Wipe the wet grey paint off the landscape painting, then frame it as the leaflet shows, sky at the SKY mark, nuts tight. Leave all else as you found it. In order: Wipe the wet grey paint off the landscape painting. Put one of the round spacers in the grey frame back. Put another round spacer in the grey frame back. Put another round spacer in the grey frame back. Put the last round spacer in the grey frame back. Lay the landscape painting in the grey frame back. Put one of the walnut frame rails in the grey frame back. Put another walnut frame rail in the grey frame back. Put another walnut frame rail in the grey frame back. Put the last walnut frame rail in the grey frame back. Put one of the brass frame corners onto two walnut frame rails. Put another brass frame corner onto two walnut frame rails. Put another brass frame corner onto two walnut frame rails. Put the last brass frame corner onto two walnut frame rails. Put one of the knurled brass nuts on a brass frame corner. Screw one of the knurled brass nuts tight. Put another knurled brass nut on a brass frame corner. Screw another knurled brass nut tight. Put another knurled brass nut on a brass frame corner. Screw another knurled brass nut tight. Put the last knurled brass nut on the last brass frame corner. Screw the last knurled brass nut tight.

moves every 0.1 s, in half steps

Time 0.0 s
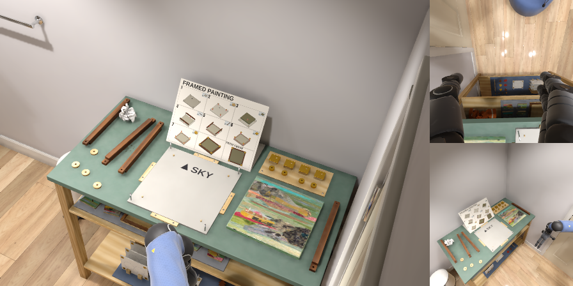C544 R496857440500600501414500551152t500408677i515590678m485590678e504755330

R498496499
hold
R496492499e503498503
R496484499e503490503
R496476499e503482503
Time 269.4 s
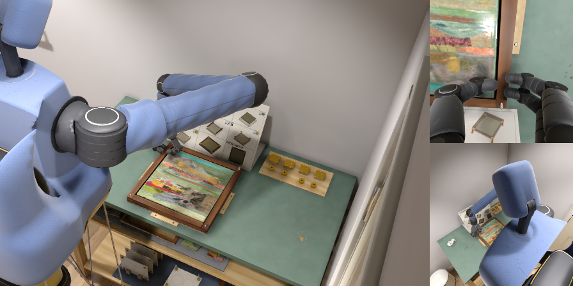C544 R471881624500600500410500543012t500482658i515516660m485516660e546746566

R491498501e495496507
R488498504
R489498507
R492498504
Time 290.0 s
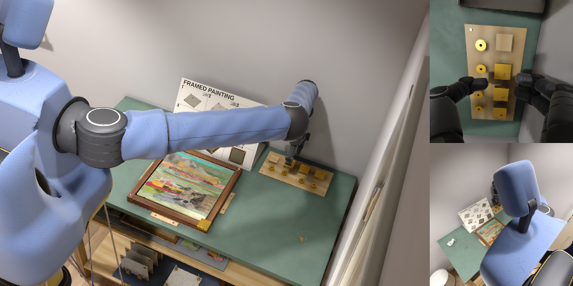C544 R610873615499600500543501590048t500464660i515534661m485535661e572741523

R499508502
hold
R497496497501500498500
hold
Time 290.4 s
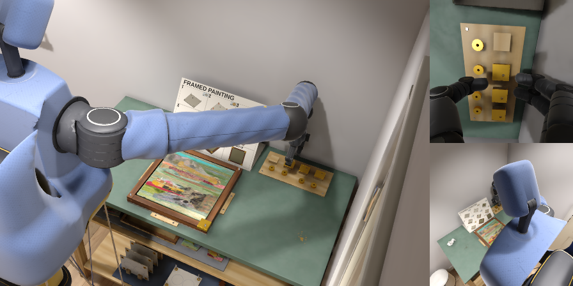C544 R610875615500600500544500590048t500464660i515534661m485535661e572742523

hold
hold
R496510501
R493524502
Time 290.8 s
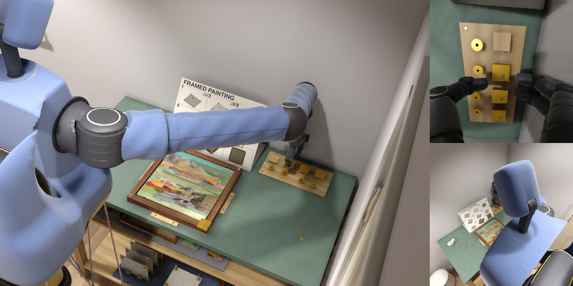C544 R610877615500600500544500590048t500464660i515534661m485535661e572742524

R491530501
R491526501
R492524499
R494520498e490516522
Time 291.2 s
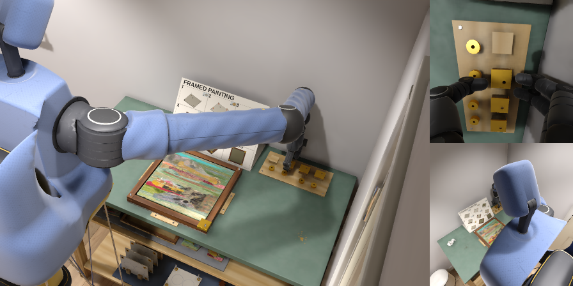C544 R609883616500600500544500590048t500464660i515534661m485535661e570746526

R496516499
R498512499
hold
hold
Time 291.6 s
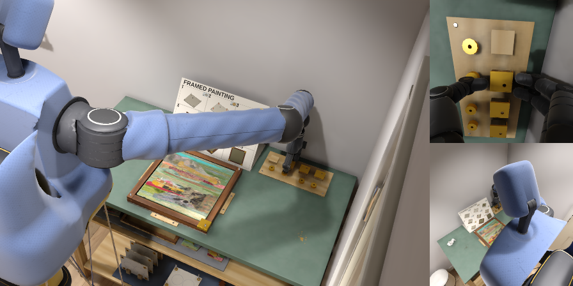C544 R609886616500600500544500590048t500464660i515534661m485535661e570748527

R496496499
Rt500508499i500492499m500492499
Rt500501500i500500499m500499500
Rt500501499i500499499m500499499
Rt500506499i500495499m500494499
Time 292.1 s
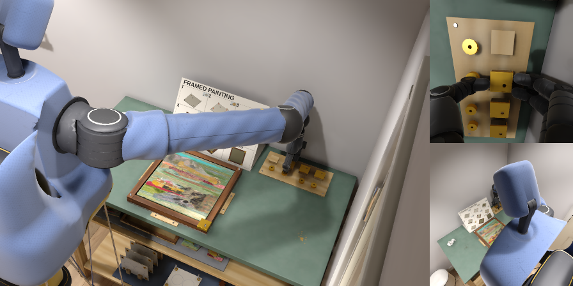C544 R609886616500600500544500590043t500467659i515532660m485532661e570748527

Rt500506499i500495500m500494499
Ri500495500m500495500
Rt500500499i500500499m500499500
Rt500501499i500499499m500499499
Rt500502499i500498499m500498499
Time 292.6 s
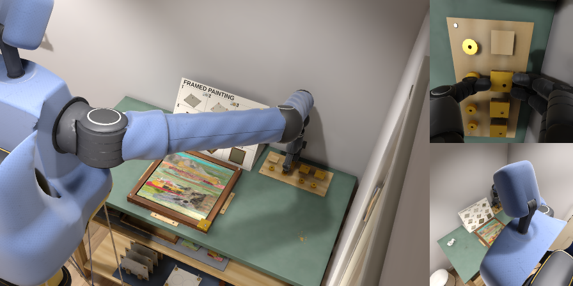C544 R609886616500600500544500590036t500470658i515529659m485528660e570748527

Rt500503499
R496492499
R496484499
R498478499
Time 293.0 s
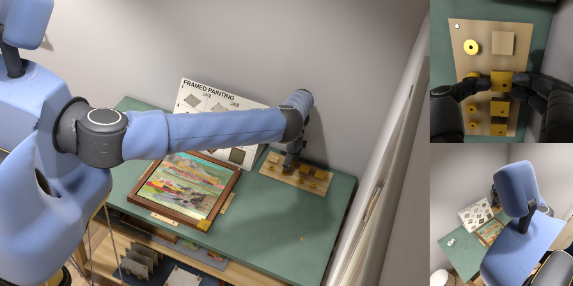C544 R609884616500600500544500590035t500471658i515528660m485528660e570747526

R499476497
R497480497
hold
hold
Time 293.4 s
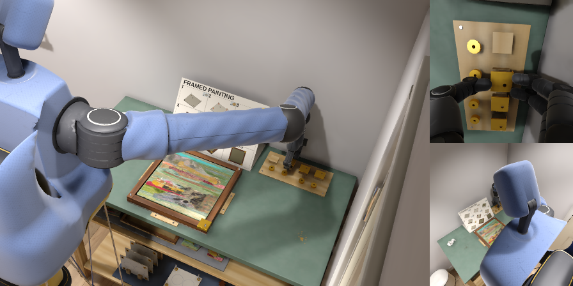C544 R609882616500600500544500590035t500471658i515528660m485528660e571745525

hold
R492480497
R487466493500498500500
R471460486500496500500
R450464474500494500500
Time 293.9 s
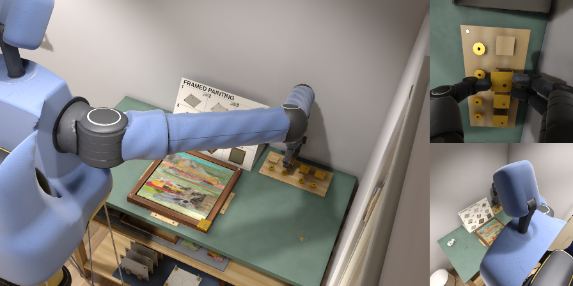C544 R606877614500600500543500590035t500471658i515528660m485528660e573742521

R425466461500492500500e519480447
R405466451500490500500e520478443
R392466447499488502500
R385468448499486502500
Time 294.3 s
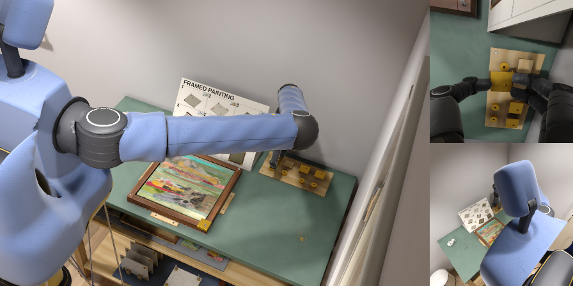C544 R589871605501600501536499593035t500471658i515528660m485528660e578737507

R379476457499478502500
R373482470497470501500e503494484
R371490482497462503500e499494508
R369496494497456503500
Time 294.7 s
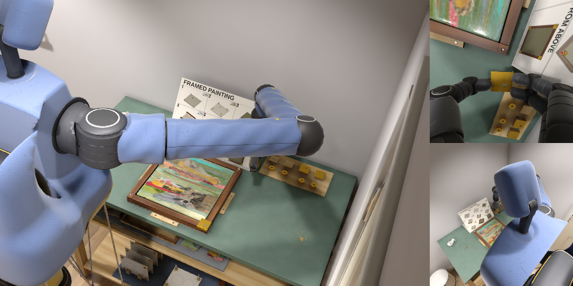C544 R563867598501600501517499599035t500471658i515528660m485528660e579735501

R368498502499448504500
R370498509499442502500
R376496515499442502500e486506559
R382498522499442502500e484500569
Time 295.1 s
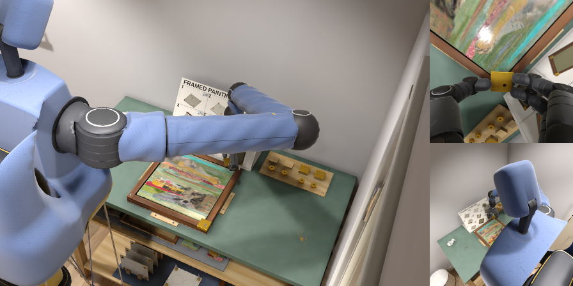C544 R537867599501600500477500597035t500471658i515528660m485528660e577736510

R402498525499452502500
R427498521500462500500
R448494515500474500500
R457496512499480502500
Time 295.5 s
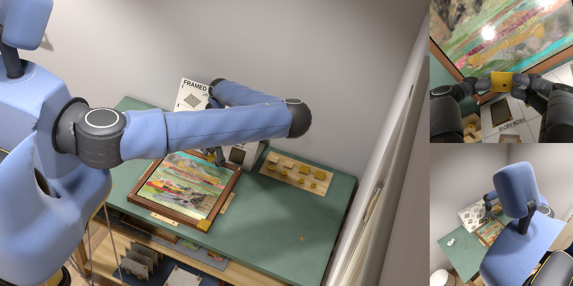C544 R521867603501600500450500587035t500471658i515528660m485528660e574737521

R448496522499474502500
R430498535499464502500e475502563
R410498551500456500500e462502588
R401496564500452500500e454504598
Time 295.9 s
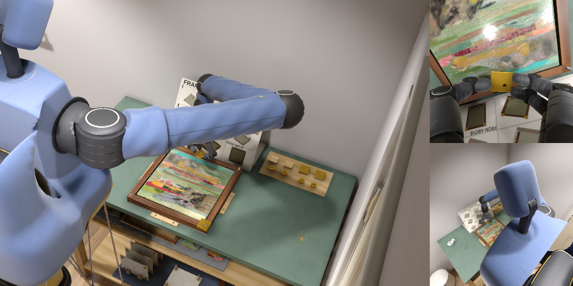C544 R507867610500600500430500572035t500471658i515528660m485528660e568737535

R406496573500458500500e450504599
R423496579500466500500
R441494581500476500500
R457492580502484501500
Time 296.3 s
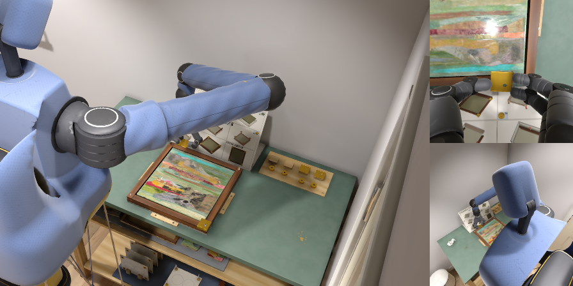C544 R491867626500600499414500552035t500471658i515528660m485528660e557737555

R467492575503490499500
R472494566503492499500i500497499m500497499
R477494558500494500500
R481496546500494500500e470494538
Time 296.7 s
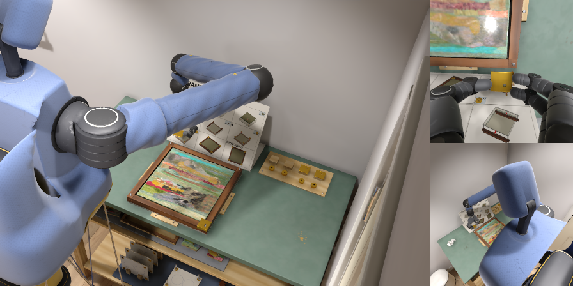C544 R485867641500600499411500546035t500471658i515528660m485528660e548738566

R484500533e478498526
R489506524503496499500
R493512513
R496514505
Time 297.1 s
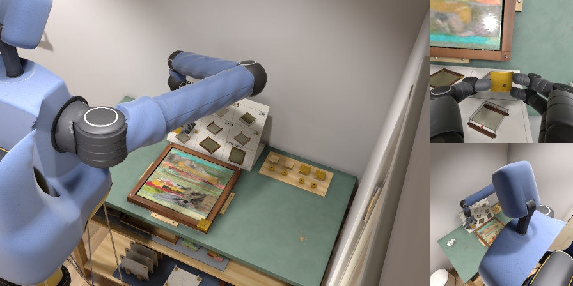C544 R483868647500600500410500543035t500471659i515528660m485528660e544738570

R496510501
hold
hold
hold
hold
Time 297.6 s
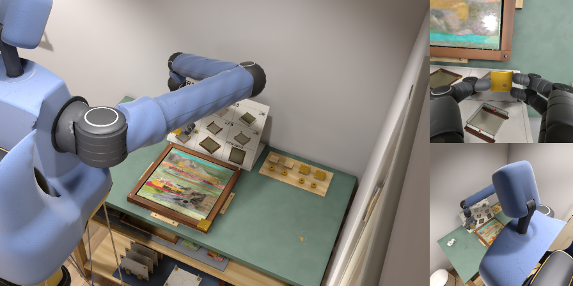C544 R482870647500600500410500543035t500471659i515528660m485528660e544739570

hold
hold
R489506483
R480514467
R475520457501500503500
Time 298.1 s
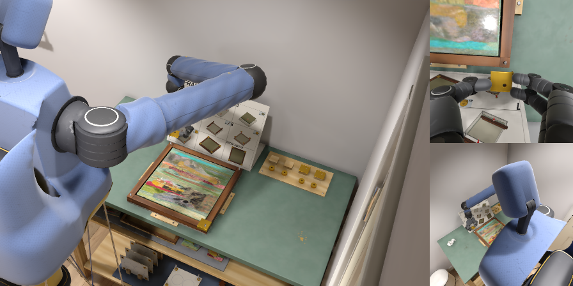C544 R480872643500600500410500543035t500471659i515528660m485528660e544741569

R477518458
R482516462501500503500
R483514471
R489516483e501508496
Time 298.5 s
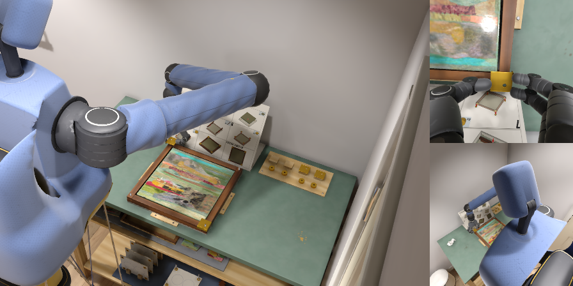C544 R477876636498600501410498543035t500471659i515528660m485528660e547745566

R493516491
R496510499
hold
R496500499
